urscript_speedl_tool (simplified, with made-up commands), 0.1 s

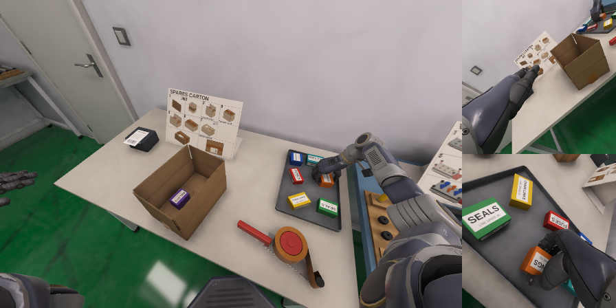R 435 637 426, 22 98 -4, -96 22 16, 49, tips 15 14 125, 21 78 125, 4 78 125, -13 77 122, -27 76 109. L -513 364 140, 14 97 22, -51 26 -82, 30, tips 56 -104 74, 27 -144 97, 4 -153 102, -18 -145 97, -40 -123 85. Base. Head -3 47. Camera 1426, 0 73 68, 100 0 0

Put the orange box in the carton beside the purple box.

right: speedl(in_tool([0.002, -0.009, -0.063, 0.00, 0.01, 0.04]), a=5)
right: rq_move(167)
right: set_thumb([0.002, 0.033, -0.017])
right: set_index([0.001, -0.022, -0.010])
right: set_middle([0.000, -0.023, -0.007])
right: set_ring([0.000, 0.000, 0.000])
right: set_little([0.000, 0.000, 0.000])
left: speedl(in_tool([0.000, 0.000, 0.000, 0.00, 0.00, 0.00]), a=5)
left: rq_move(176)
left: set_thumb([0.000, 0.000, 0.000])
left: set_index([0.000, 0.000, 0.000])
left: set_middle([0.000, 0.000, 0.000])
left: set_ring([0.000, 0.000, 0.000])
left: set_little([0.000, 0.000, 0.000])
set_base([0.000, 0.000, 0.00])
set_head([0.00, 0.00])
